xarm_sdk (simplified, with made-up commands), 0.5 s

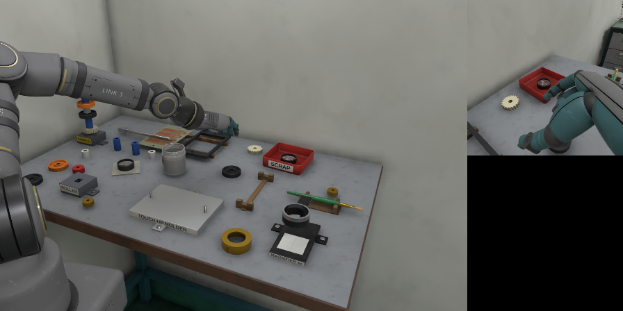R 625 -152 107, 70 5 -71, 6 -100 0, 40, tips 13 3 104, 13 75 106, 5 36 62. Base. Camera -274 -381 505, 87 19 -45, 22 -98 1
arm.set_servo_cartesian([625.3, -151.5, 107.3, -179.9, -44.9, 3.6])
arm.set_gripper_position(426)
arm.move_thumb(13.0, 2.9, 104.5)
arm.move_index(12.7, 75.5, 105.6)
arm.move_middle(5.2, 36.4, 61.9)
base.move(0.0, 0.0, 0.0)

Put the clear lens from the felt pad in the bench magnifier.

arm.set_servo_cartesian([572.2, -24.9, 107.2, -180.3, -43.2, 8.1])
arm.set_gripper_position(431)
arm.move_thumb(12.9, 2.5, 104.5)
arm.move_index(12.7, 75.9, 105.4)
arm.move_middle(5.2, 36.4, 62.1)
base.move(0.1, -0.1, 0.0)
